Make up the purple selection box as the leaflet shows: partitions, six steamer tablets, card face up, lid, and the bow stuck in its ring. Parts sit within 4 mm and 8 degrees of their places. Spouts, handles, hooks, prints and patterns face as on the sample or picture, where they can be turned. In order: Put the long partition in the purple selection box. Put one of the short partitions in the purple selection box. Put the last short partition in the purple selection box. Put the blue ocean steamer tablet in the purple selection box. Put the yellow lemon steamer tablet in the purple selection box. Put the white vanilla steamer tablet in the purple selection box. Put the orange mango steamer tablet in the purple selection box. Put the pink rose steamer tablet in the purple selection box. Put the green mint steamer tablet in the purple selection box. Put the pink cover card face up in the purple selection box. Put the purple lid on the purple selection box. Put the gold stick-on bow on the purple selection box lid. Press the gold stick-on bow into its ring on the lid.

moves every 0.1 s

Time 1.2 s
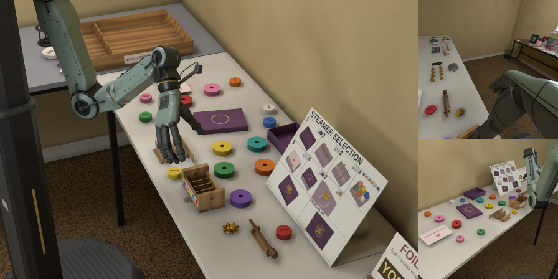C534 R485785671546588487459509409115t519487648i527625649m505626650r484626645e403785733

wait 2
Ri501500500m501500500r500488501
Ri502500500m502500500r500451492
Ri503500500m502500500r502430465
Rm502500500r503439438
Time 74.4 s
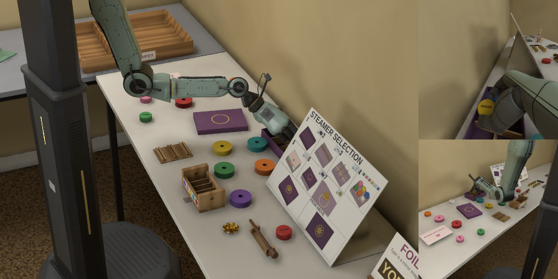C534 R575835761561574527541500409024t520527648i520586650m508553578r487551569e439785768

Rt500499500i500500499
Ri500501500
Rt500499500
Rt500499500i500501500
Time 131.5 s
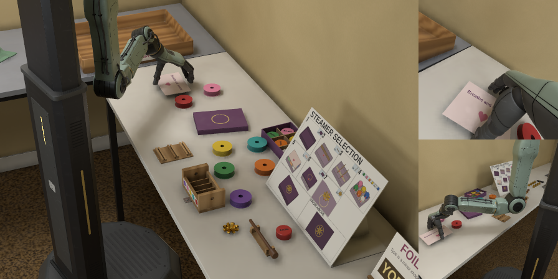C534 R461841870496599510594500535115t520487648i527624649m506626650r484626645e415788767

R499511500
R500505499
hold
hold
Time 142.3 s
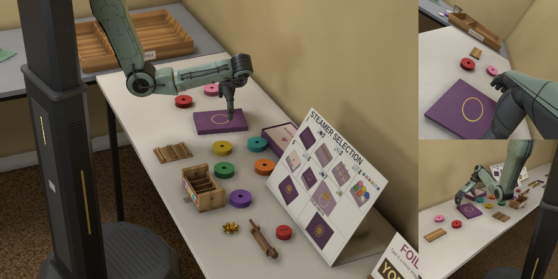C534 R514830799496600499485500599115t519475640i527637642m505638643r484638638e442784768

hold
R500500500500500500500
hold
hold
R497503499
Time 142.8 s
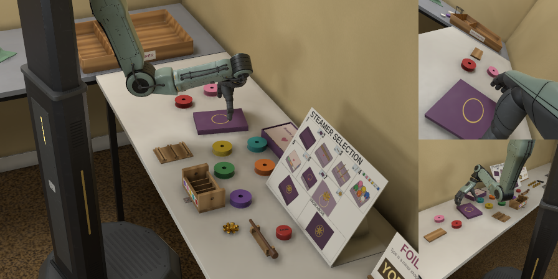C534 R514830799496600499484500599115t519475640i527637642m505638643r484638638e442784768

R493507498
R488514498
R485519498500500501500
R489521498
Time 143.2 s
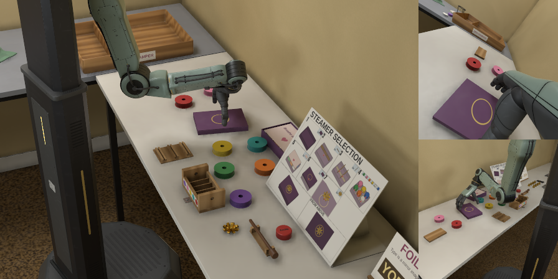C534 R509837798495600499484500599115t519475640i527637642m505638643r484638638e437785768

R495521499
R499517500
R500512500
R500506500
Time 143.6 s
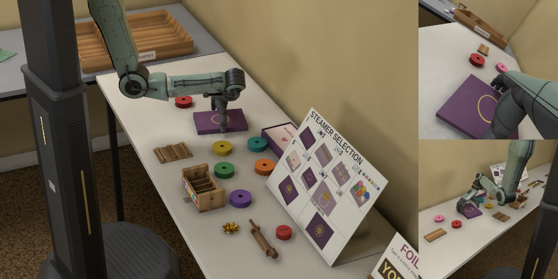C534 R508843798494600499484500599115t519475640i527637642m505638643r484638638e436786768

hold
hold
Rt501501501i500498501m500498501r500498501
Rt501504503i500494503m500495503r500494504
Rt500508505m500492505r500491505
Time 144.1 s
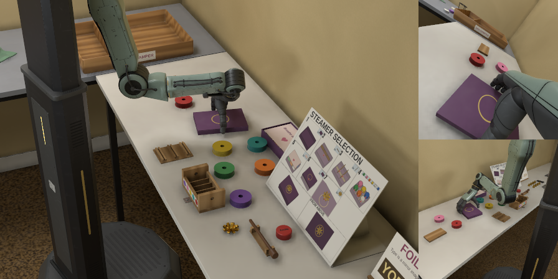C534 R508843798495600499484500599115t520476641i527635643m505636644r484636640e435786768

Rt500509506i500496503m500496503r500495503
Rt500505503i500497502m500495503r500495503
Ri500496502m500496502
Rt500504501i500499500m500499500r500496502
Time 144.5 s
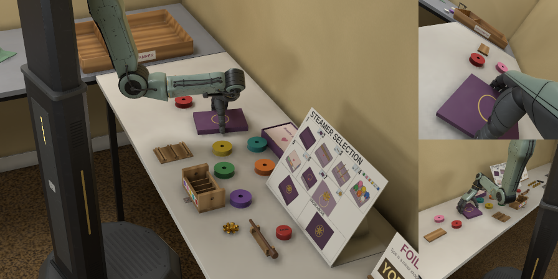C534 R508843798495600499484500599115t520483646i527630646m505629648r484629644e435786768

Rt500509503i500498501
Rt500513504i500497501m500500499
Rt500513503i500495501m500498500
Rt499511503i500495502m500497501
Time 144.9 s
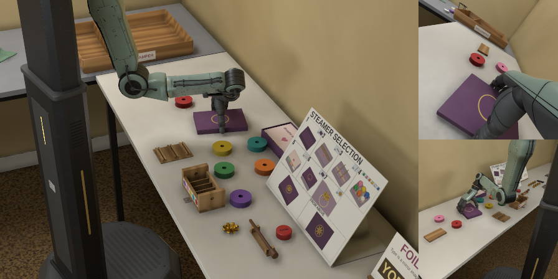C534 R508843798495600499484500599115t520486647i527630646m505630647r484629644e435786768

Rr500497501
Ri500495502
hold
Rr501496501
R500500500
R500498500
R500495500
R500491500
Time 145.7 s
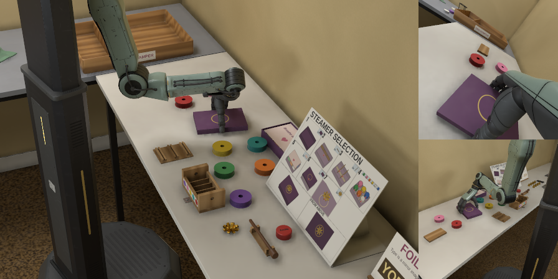C534 R508842798495600499484500599115t520485647i527630646m505630648r484629644e435786768

R500487500
R500482500
R501478500
R500480500
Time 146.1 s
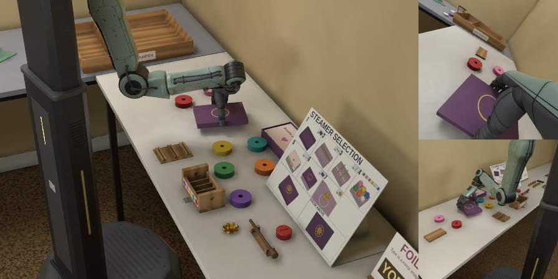C534 R508835798495600499484500599115t520485647i527630646m505630648r484629644e436786768

R500485500
R500492500
Rt498510502
hold
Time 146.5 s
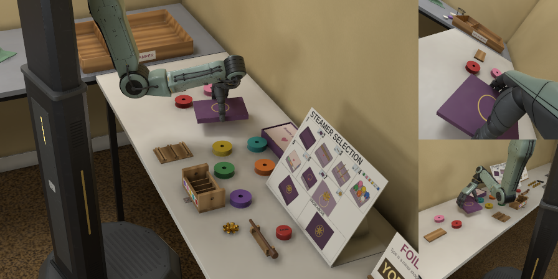C534 R508831798495600499484500599115t519486647i527630646m505630648r484629644e436786768

hold
R503499498500502500500
R508497495500505500500
R514494491500508500500
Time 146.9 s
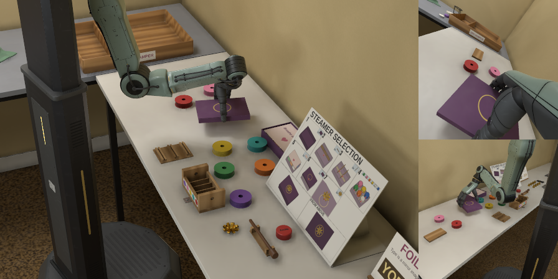C534 R511830796495600500489500599115t519486646i527630646m505630648r484629644e437785767

R520492487500512500500
R525490484500516500500
R528490482500518500500
R530492480500519500500
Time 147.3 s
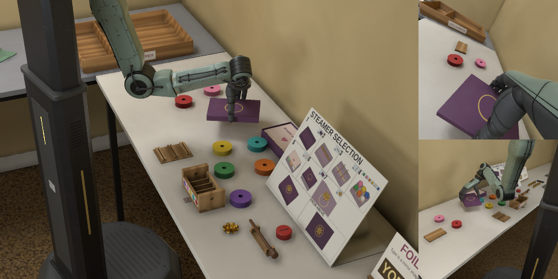C534 R522826789494600501514500599115t519486646i527630646m505630648r484629644e441784765

R530493480499519500500
R530494481499519500500
R530495481500519499500
R530496480500519499500
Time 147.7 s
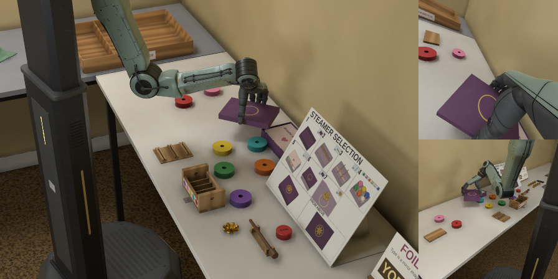C534 R536824780494600503542500591115t519486646i527630646m505630648r484629644e447783762

R530497480500519499500
R530498480499519499500
R530499481499518500500
R530499481500518499500
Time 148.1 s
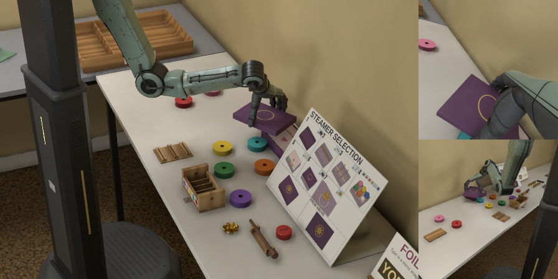C534 R549823772495600504566500575115t519486646i527630646m505630648r484629644e452781760

R530500481500519499500
R530502481499519499500
R529503481499519499500t500510503i500496501r500496501
R526504483500517499500
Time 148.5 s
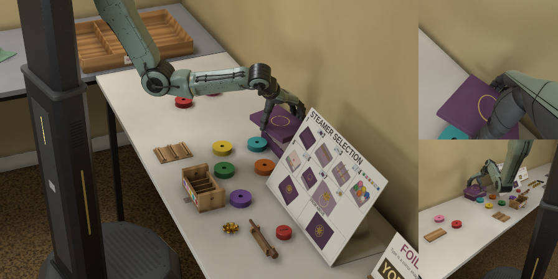C534 R562824763496600506585500553115t519485647i527630646m505629648r484629644e457778758

R522505486500514499500
R515504491499510499500
R509503495499506499500
R504502498
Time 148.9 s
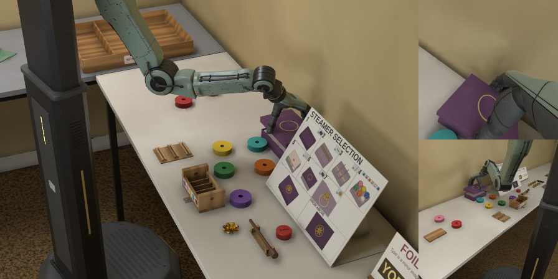C534 R568826759498600506591500542115t519485647i527630646m505630648r484629644e460777757

hold
hold
hold
R498502501499500498500
R496504502499501496500
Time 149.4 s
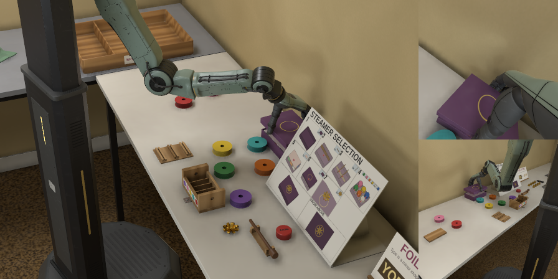C534 R568826760500600505591498542115t519485647i527630646m505630648r484629644e460777758

R494507502498501495500
R494507502497500494500
R495508502498500496500
R498508501
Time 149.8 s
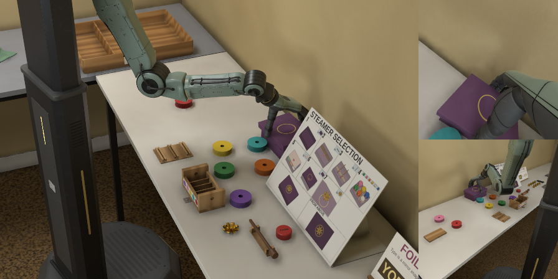C534 R566830760506600502591493541115t519485647i527630646m505630648r484629644e453780759

R500508499500500499500
R501507498
R501504497
R502501497
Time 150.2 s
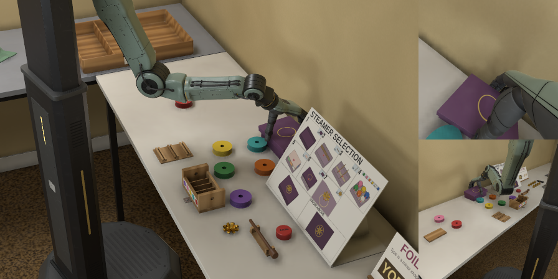C534 R567832759507600502591493541115t519485647i527630646m505630648r484629644e453780759

R504500497
R505500498500500501500
R505500499t499509502
R505500500501500501500
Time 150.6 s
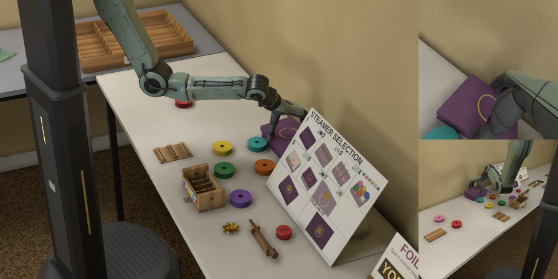C534 R568833759506600502591494541115t520485647i527630646m505629648r484628645e455779759

R503500501501500501500
R502500500500500502500
R501501500500500502500
R501501500501500502500
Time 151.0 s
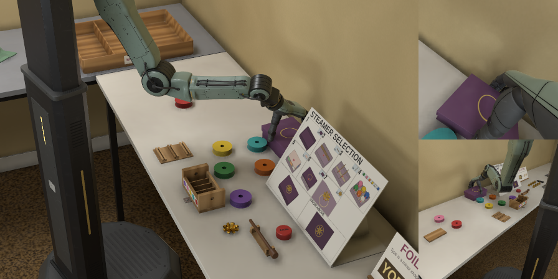C534 R569833759503600503591496541115t520485646i527629646m505629648r484628645e458778758

hold
R501501499501500502500
hold
R501501500500500501500
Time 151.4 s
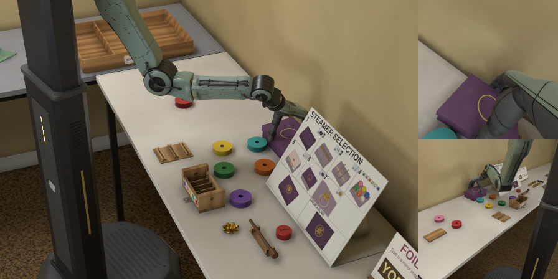C534 R569833759501600504591497541115t520485646i527629646m505629648r484628645e459777758

R501502500500500502500t497509502m501498500
R501503500501500502500
R501505500501500502500
R501507500
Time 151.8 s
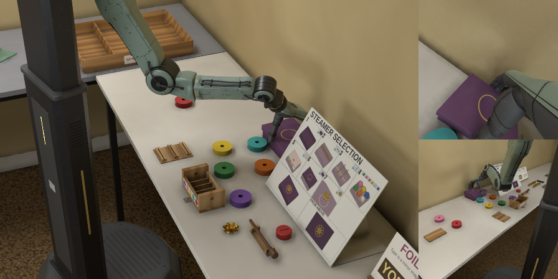C534 R570835759498600505591500541115t519485646i527629646m506629648r484628645e461776757

R500508500
R500509500
R500509500
R500509500t500510503i500497501m500498500
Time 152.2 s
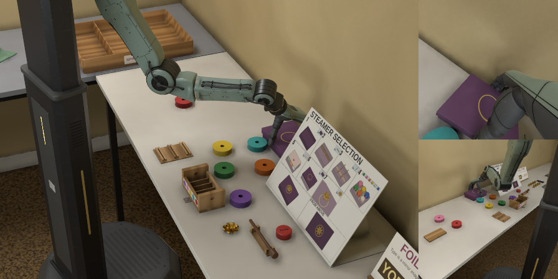C534 R570838759498600505591500541115t519485646i527629646m506629647r484628645e462776757

hold
hold
Rt500508503i500498501r500497501
Rt500503501i500499500m500499500r500499500
Rt500500499i500500499m500501500r500501500
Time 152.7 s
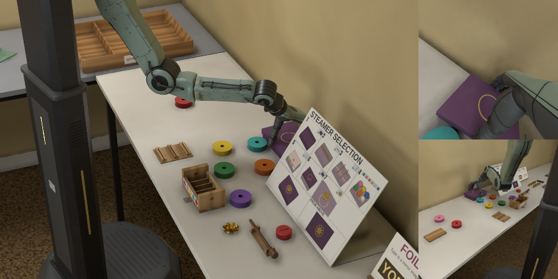C534 R570838759498600505591500541115t519483646i527630646m506629647r484628645e462776757

R499504500t500500499i500501499
Rm500501499r500501499
Rt500499500i500501500m500501499r500501499
Rt500497498i500503498m500503497r500503498
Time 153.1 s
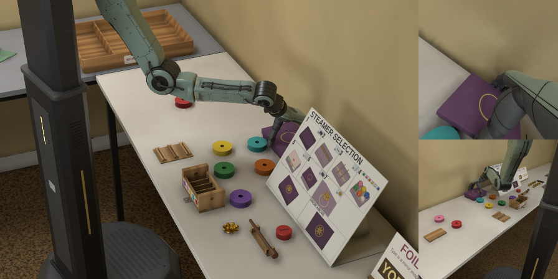C534 R570839759498600505591500541115t519482645i527631645m506631646r484630644e462776757

Rt500496497i500505497m500504497r500504497
Rt500497498r500503498
Rt500497498i500502499m500502500r500504497
Rt500498499m500501500
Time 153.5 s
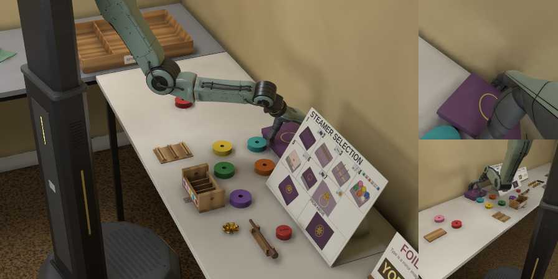C534 R570839759498600505591500541115t519478643i527636642m506634644r484634641e461776757

Ri500499501
Rm500501500
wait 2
R500494500
R500487500
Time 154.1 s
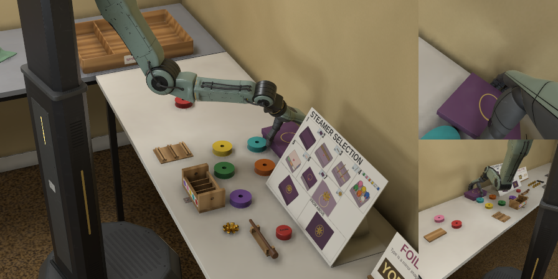C534 R570838759498600505591500541115t519477642i527635643m506636644r484636639e461776757

R500479500
R500475500
R500478500
R500485500
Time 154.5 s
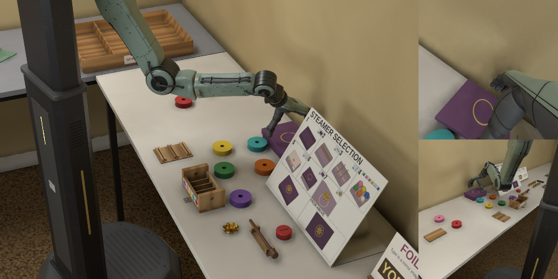C534 R570829759498600505591500541115t519477642i527635643m506636644r484636639e461776757

R500492500
hold
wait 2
Rm499499500
Rt500502502i497497502m499480502r500490503
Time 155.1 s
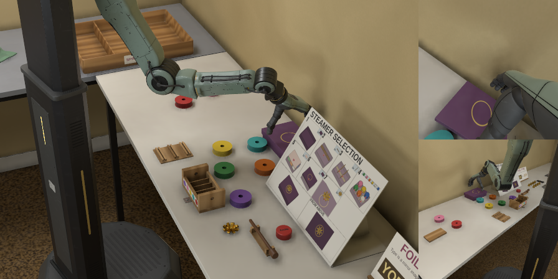C534 R570827759498600505591500541115t519477642i527635643m506636644r484636639e462776757

Rt500505504i495494504m500445490r500459500
Rt500510506i493491505m502424460r501424475
Rm503443450r503426448
Ri497495502m502472457r504457448
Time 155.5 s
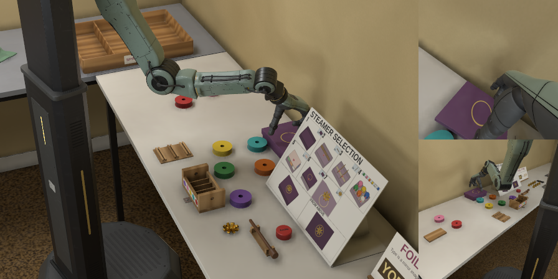C534 R570827758498600505591500541089t519485647i520627648m507560610r484561617e462776757

hold
Rr500498489
Rr500499492
R498499499501501501500t500507501i500497501r500500494
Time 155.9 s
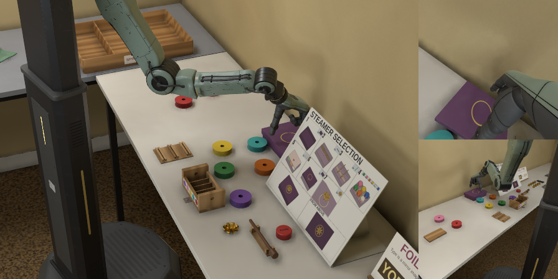C534 R570827759498600505591500541082t519487647i519624649m508552590r486548584e462776757

R493497497502502501500t500511501i500494501
R486494494504504501500t500512501i500491501
R477491491506507502500t500510500i500490500
R470490487508510503500t500510500i500495499
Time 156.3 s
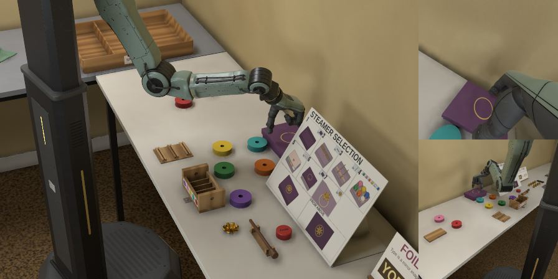C534 R564824756496599511594499535063t519500649i520612652m508552590r486548580e457778756

R464489484510512504500t500510500i500497498
R463490483511514504500t500510496i500496499
R464494482511514503500t501511490i500493500
R467497479511515502500t502510485i500491496
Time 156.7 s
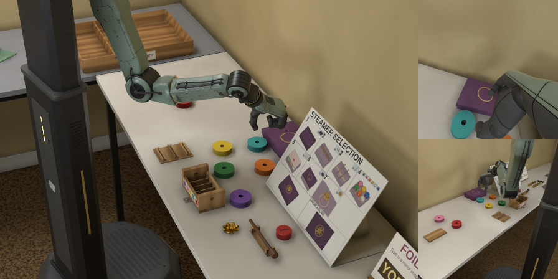C534 R548820750496596527599500515046t520514645i520606650m508552590r486548580e443783756

R471498475509516501500t501507487i500490490
R475500469507517501500t501504490i501490485
R479502462505517501500t501503494i502492488
R483503455502517501500t501505496i500501506m500500499r500500498
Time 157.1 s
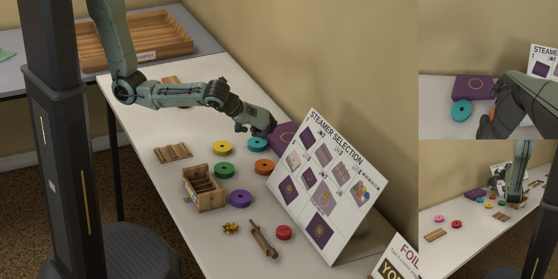C534 R537819736504592538599500490031t522522630i521592636m508552590r486548580e432786757

R487504451499516501500t500501498i499503503m501500500r500500499
R490505449497514501500t499499501i500499496m501500500
R492506448495513501500t499499502i501495493m500500499
R492506448494512502500t500503502i501494497m500500496r500500497
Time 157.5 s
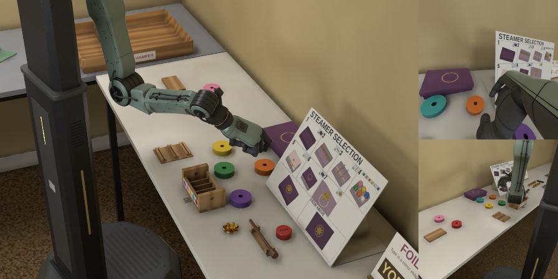C534 R533821714512593534595500468030t521523630i521591635m508552589r486548579e431786754

R492506449494511503500t501505499i501495499
R492507449493511503500m500500496r500500496
R491507449492510504500t500503499i500498499m500500496r500500497
R490507449492509504500m500500496r500500497
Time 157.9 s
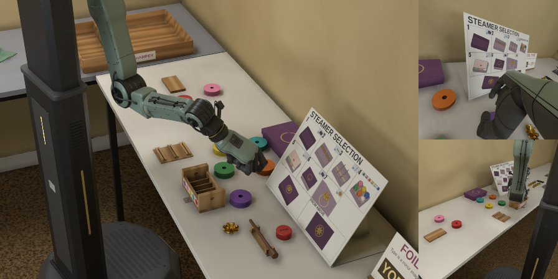C534 R529824691512596524588501453023t522528629i522586635m508552584r486549575e433784748

R489508450492509504500t500501498i501498496m500500496r500500497
R487508450492509505500t500494500i500504496m500500507r500500506
R486509450492509505500t500494500m500500507
R484510451492508505500m500500507
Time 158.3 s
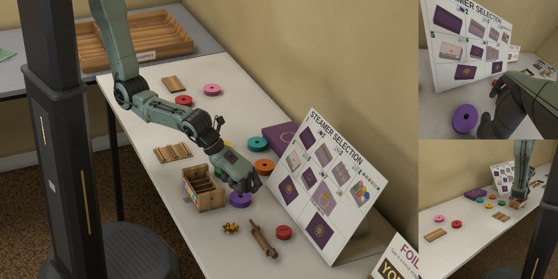C534 R523828669509599513581501441027t522524629i522589631m508552587r487548578e436782741

R483511453493508506500
R483511457493507505500
R485511463494506504500
R488510472495505504500
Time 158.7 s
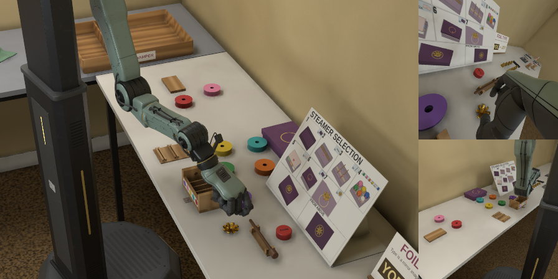C534 R516833650503600504574501433029t522523629i522590631m508552589r486549580e438780734

R493506481496503503500
R496504490
hold
hold
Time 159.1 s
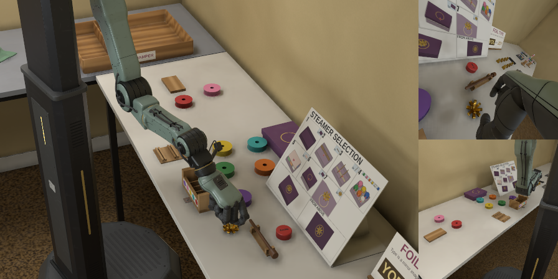C534 R513835644500600501572500431029t522523629i522590631m508552589r486549580e439779732

hold
hold
R502504501
R503509503499501500500
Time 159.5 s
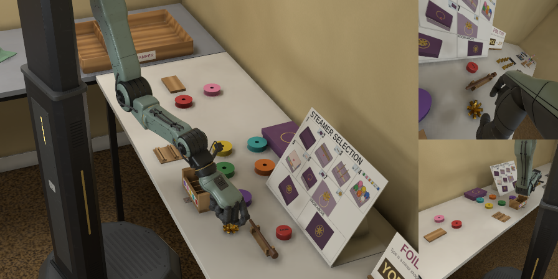C534 R514836645500600500572500431029t522523629i522590631m508552589r486549580e439779732

R505515506
R506520508
R504521506
R502520503
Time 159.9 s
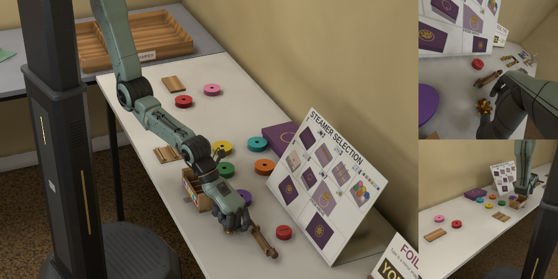C534 R516845647500600500572500430029t522523629i522590631m508552589r486549580e440779734

R501515501
R500510500
hold
hold
